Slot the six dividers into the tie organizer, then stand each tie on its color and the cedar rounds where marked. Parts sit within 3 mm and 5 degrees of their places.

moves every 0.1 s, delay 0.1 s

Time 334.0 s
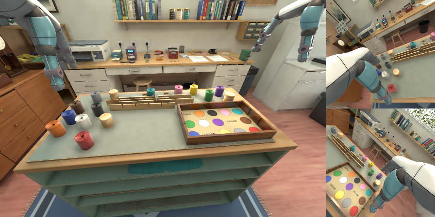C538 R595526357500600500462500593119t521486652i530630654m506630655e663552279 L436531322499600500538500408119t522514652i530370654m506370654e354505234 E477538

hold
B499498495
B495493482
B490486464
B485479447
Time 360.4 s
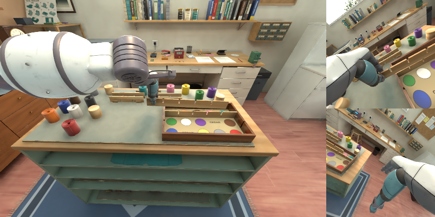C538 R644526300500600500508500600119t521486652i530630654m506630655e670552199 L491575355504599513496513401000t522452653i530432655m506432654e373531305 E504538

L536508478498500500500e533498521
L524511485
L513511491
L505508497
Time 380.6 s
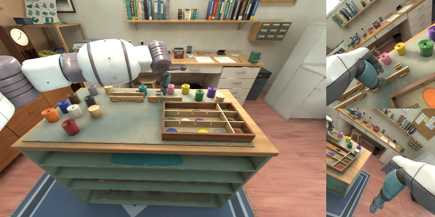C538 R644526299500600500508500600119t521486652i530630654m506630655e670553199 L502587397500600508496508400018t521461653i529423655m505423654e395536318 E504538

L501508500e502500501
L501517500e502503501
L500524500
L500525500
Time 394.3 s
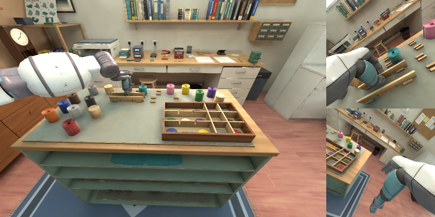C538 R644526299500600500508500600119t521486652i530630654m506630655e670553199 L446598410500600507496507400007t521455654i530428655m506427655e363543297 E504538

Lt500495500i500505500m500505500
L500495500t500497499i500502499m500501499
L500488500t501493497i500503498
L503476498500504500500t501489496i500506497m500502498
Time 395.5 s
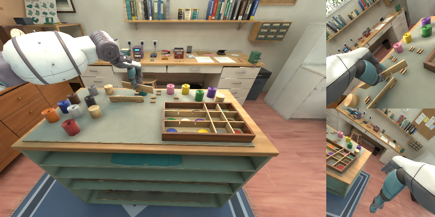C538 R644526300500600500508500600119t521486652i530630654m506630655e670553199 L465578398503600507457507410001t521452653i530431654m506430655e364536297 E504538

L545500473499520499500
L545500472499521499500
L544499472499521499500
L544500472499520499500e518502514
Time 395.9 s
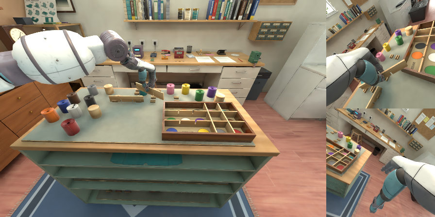C538 R644525299500600500508500600119t521486652i530630654m506630655e670552199 L483577386505600505433507426001t521452653i530431654m506430655e368536301 E504538

L544501473499520500500e518502514
L545501473499521499500e522503516
L545502473499521499500e524505517
L545499473500520499500
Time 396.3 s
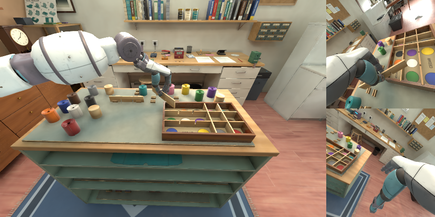C538 R644526299500600500508500600119t521486652i530630654m506630655e670552199 L501578375506600502415506448001t521452653i530431654m506430655e375538307 E504538

L544500473500520500500
L544501473499520500500
L544503473499520499500e533507518
L543504474499519499500e534507517
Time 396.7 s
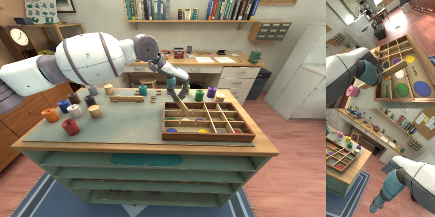C538 R644526299500600500508500600119t521486652i530630654m506630655e670552199 L519578364506600500404506474001t521452653i530431654m506430655e387540314 E504538

L539506476499518499500e532508515
L530509481499514500500
L518512489500509500500
L509510495500505500500
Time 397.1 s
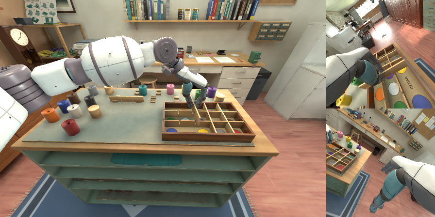C538 R644526299500600500508500600119t521486652i530630654m506630655e670552199 L534580354507600498400507499001t521452653i530431654m506430655e399543320 E504538

hold
L500501499
hold
hold
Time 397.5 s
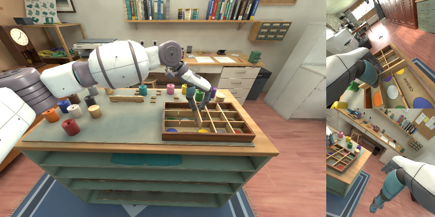C538 R644526299500600500508500600119t521486652i530630654m506630655e670552199 L537583352506600497400507503001t521452653i530431654m506430655e402545321 E504538

Li499506498m500504497
hold
hold
L500501500
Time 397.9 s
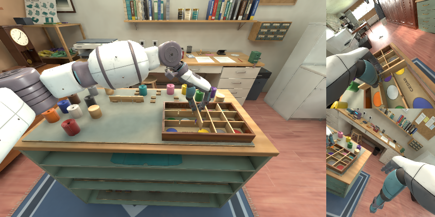C538 R644526299500600500508500600119t521486652i530630654m506630655e670552199 L536583352507600497400507503001t521452653i530431654m506431654e401545321 E504538

L499503500502499499500
L498505500503499499500
L498504500502499500500
L499503501
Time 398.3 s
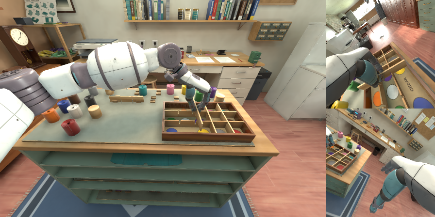C538 R644526299500600500508500600119t521486652i530630654m506630655e670552199 L536584352507600500400507502001t521452653i529431654m506431653e400546320 E504538

L500503501
L500505500
L500504501
L500502502
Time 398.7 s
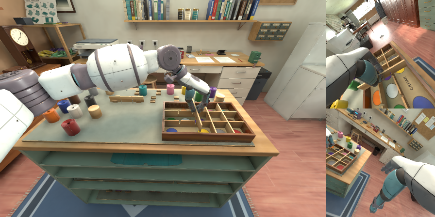C538 R644526299500600500508500600119t521486652i530630654m506630655e670552199 L536586353507600500400507502001t521452653i529431654m506431653e400546320 E504538

L500503502
L500505501
L500506500501500500500
L500508499
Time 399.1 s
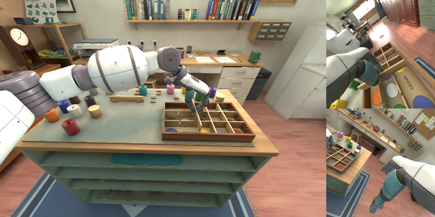C538 R644526299500600500508500600119t521486652i530630654m506630655e670552199 L536587353507600500400507502000t521452653i529431654m506431653e400547320 E504538

L500510499501500500500t501489496m500503499
L500510500501500500500
L500508500
L500508499501500500500e500499500
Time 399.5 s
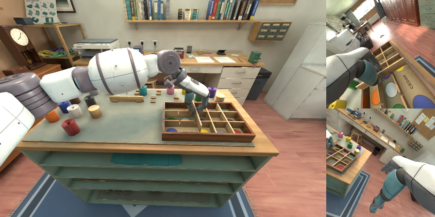C538 R644526299500600500508500600119t521486652i530630654m506630655e670552199 L536589353507600502400507502000t521452653i529431654m506431653e400548320 E504538

L500508499
L500507499
L500507500
L501507500
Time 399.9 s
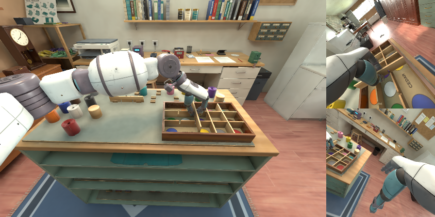C538 R644526299500600500508500600119t521486652i530630654m506630655e670552199 L536592353507600503400507502000t521452653i529431654m506431654e399549320 E504538

L500507500
L500506500
L500506500
L500506500
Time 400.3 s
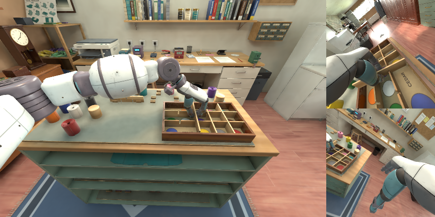C538 R644526299500600500508500600119t521486652i530630654m506630655e670552199 L536595353507600503400507502000t521451653i529431654m506431654e399550320 E504538

L500507500
hold
hold
hold
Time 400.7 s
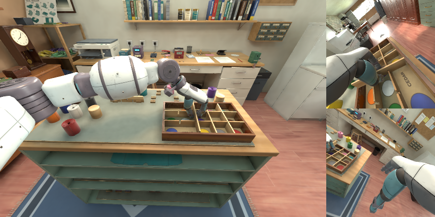C538 R644526299500600500508500600119t521486652i530630654m506630655e670553200 L536596353508600503400507502000t521451653i529431654m506431654e399551320 E504538

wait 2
L500502500t500494498i500505498m500502499
L500500500t500499500i500501500m500501500
Lt500501500i500499500m500499500
L500500500
Li500499500m500499500
Lt500501500i500499500m500499500
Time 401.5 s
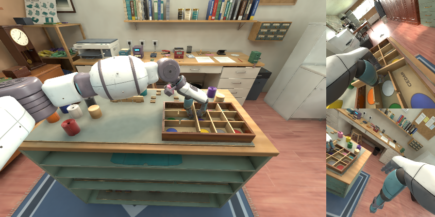C538 R644526299500600500508500600119t521486652i530630654m506630655e670552199 L536596353507600503400507502004t521453653i529429655m506429654e399551320 E504538

L500498500501500500500t500504500i500496500m500496500
L501496499503500499500t500507500i500495500m500495500
L501493498505500499500
L501490498506500500500
L501489498506499500500
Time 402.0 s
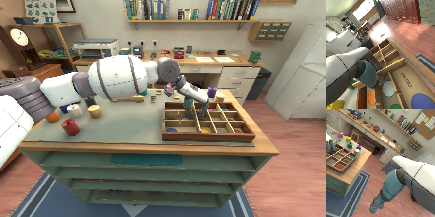C538 R644526299500600500508500600119t521486652i530630654m506630655e670552199 L536594352508599506400508502014t521459653i530424655m505424654e398550319 E504538

L501490498506499500500
L501494499
L500496499502500500500e499493500
L500499500501500500500
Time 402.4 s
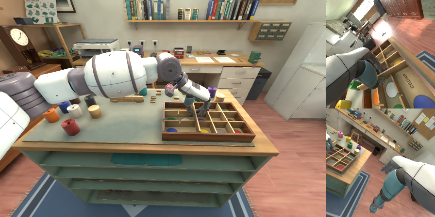C538 R644526299500600500508500600119t521486652i530630654m506630655e670552199 L537590352508599514400508502016t521460653i530424655m505424654e397547319 E504538

hold
hold
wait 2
Lt501497500i500504500m500503500
Lt501495500i500505500m500504500
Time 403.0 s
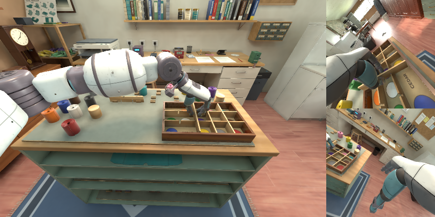C538 R644526299500600500508500600119t521486652i530630654m506630655e670552199 L537590352508599515400508502016t521460653i530424655m505424654e397546319 E504538

Li500505500m500504500
Lt500496500i500506500m500504500
Lt500497500i500506500m500504500
Lt500497500i500506499m500504500
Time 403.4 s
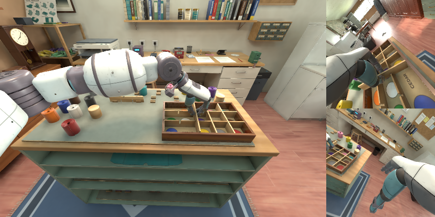C538 R644526299500600500508500600119t521486652i530630654m506630655e670552199 L537590352508599515400508502005t522455653i530431655m505429654e397546319 E504538

Lt500501500i500501499m500504500
Lm500505500
Lt500495499i500504499m501500500
Lt501490497i500506498m501500499
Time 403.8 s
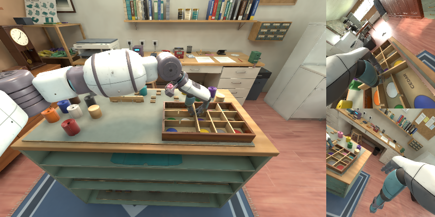C538 R644526299500600500508500600119t521486652i530630654m506630655e670552199 L537590352508599515400508502003t521456653i530433654m505433655e397546319 E504538

Lt501487496i500508498m500501498
hold
L500499500t501490497
L500497501499500500500
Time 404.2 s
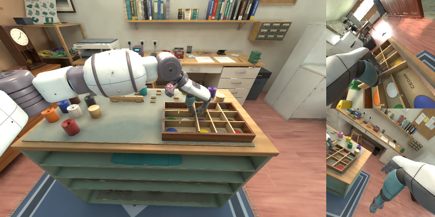C538 R644526299500600500508500600119t521486652i530630654m506630655e670552199 L537590352508599515400508502001t522454653i530434655m505432654e397546319 E504538

L501495501498501500500
L501494501496501500500
L500495501495501501500
L500496501495501501500
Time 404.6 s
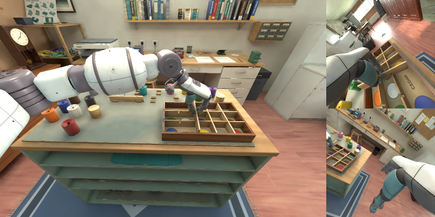C538 R644526299500600500508500600119t521486652i530630654m506630655e670552199 L537588352508599511400508503001t522454653i530434655m505432654e398546319 E504538

L500497501497501500500
L500498500498501500500
hold
hold
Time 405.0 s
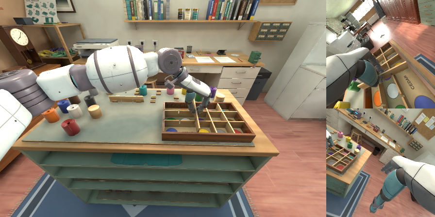C538 R644526299500600500508500600119t521486652i530630654m506630655e670552199 L537587352507600506400507504001t522454653i530434655m505432654e399546320 E504538

hold
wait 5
L499500501498499499500
L499501501497498499500
L499501501497497499500i499508497
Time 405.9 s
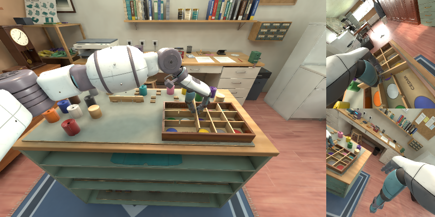C538 R644526299500600500508500600119t521486652i530630654m506630655e670552199 L537587353508600505400508503001t522454653i530434655m505432654e399546320 E504538

L500500500498498500500
hold
hold
hold
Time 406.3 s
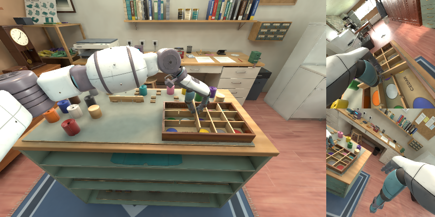C538 R644526299500600500508500600119t521486652i530630654m506630655e670552199 L536587352508600503400508500001t521454653i529434655m505432654e399547320 E504538

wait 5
L499500500499500499500
hold
L500502501498500499500
L500504501497500500500
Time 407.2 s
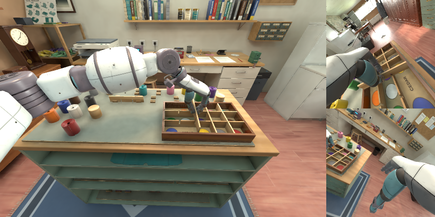C538 R644526299500600500508500600119t521486652i530630654m506630655e670552199 L536587352509600502400509500001t521454653i529434655m505432654e399547320 E504538

L500506501496500500500
L500506502496500500500
L500506501
L500506501
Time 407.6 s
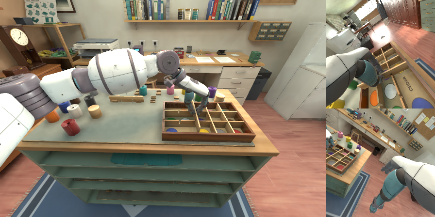C538 R644526299500600500508500600119t521486652i530630654m506630655e670552199 L536589353509600497400509500001t521454653i529434655m505432654e400549320 E504538

L500506500
L500507500
L500507500i500509496e500499500
L500506500
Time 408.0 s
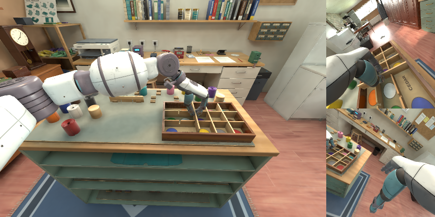C538 R644526299500600500508500600119t521486652i530630654m506630655e670552199 L536591353509600496400509500001t521454653i529434655m505432654e400551320 E504538

L500505501
L500506500
L500506500
L500506500
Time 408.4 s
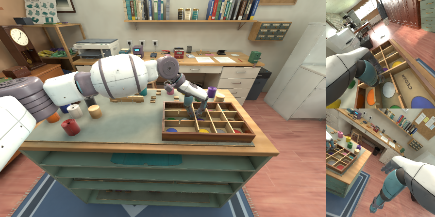C538 R644526299500600500508500600119t521486652i530630654m506630655e670552199 L536594353509600496400509500001t521454653i530434654m505432654e400551320 E504538

L500506500
L500505500
L500503500
hold
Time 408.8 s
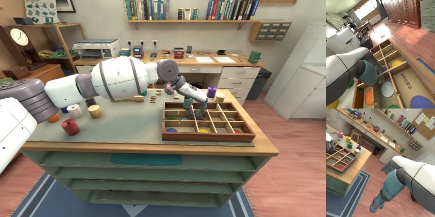C538 R644526299500600500508500600119t521486652i530630654m506630655e670552199 L537596353509600496400509500001t521454653i530434654m505432654e400552320 E504538

hold
hold
L500501500499500500500
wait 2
Lt501492498i500507498m500501500
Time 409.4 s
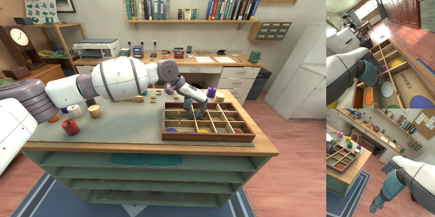C538 R644526299500600500508500600119t521486652i530630654m506630655e670552199 L537596353509599496400509500001t521454653i530434654m505432654e400553320 E504538

Lt501497499i500503499
Lt500501500i500500499m500500499
Li500499500m500499500
Lt500501500i500499500m500499500
Li500499500m500498500
L500499500t500502500i500498500m500497500
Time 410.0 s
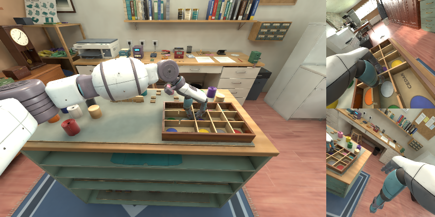C538 R644526299500600500508500600119t521486652i530630654m506630655e670552199 L537597353509599496400509500004t521456653i530432655m505431654e400553320 E504538

L500497500t500506500i500492500m500494500
L500490500i500492500m500494500
L498482501500499500500t500503500
L492472504500494500500i500497500m500498501
